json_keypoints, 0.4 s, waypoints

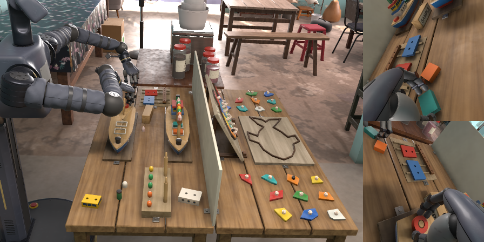R 427 215 79, 2 0 -100, 81 58 1, 30, tips 16 24 124, 24 67 125, 6 71 125, -10 43 56, -22 41 51. L 447 567 22, 0 0 -100, -56 83 0, 44, tips 15 -18 124, 24 -77 125, 6 -77 125, -10 -40 66, -21 -39 60. Camera 467 -1463 914, 13 87 -48, 99 -11 6
{"right": {"points": [424.9, 215.2, 199.1, 406.4, 200.6, 78.8, 447.1, 229.5, 79.4], "thumb": [16.2, 23.9, 123.9], "index": [24.1, 66.9, 125.4], "middle": [6.2, 70.7, 125.2], "ring": [-9.7, 43.3, 55.6], "little": [-22.0, 41.2, 50.9]}, "left": {"points": [446.5, 567.1, 142.2, 429.0, 593.5, 22.1, 464.7, 540.3, 22.2], "thumb": [15.1, -18.0, 124.3], "index": [23.6, -76.7, 125.5], "middle": [6.2, -77.4, 125.0], "ring": [-9.7, -40.0, 65.8], "little": [-21.0, -39.3, 59.7]}}

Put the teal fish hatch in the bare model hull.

{"right": {"points": [425.4, 214.5, 256.5, 401.7, 196.1, 136.1, 453.0, 232.6, 136.9], "thumb": [15.4, 17.7, 123.9], "index": [24.1, 75.7, 125.3], "middle": [6.1, 76.3, 125.2], "ring": [-9.6, 40.5, 60.6], "little": [-20.9, 38.7, 56.2]}, "left": {"points": [446.6, 567.2, 138.8, 431.3, 590.6, 18.8, 462.8, 543.7, 18.9], "thumb": [15.1, -22.6, 124.3], "index": [23.7, -72.4, 125.5], "middle": [6.2, -73.8, 125.1], "ring": [-9.8, -40.5, 66.1], "little": [-21.4, -39.3, 59.8]}}
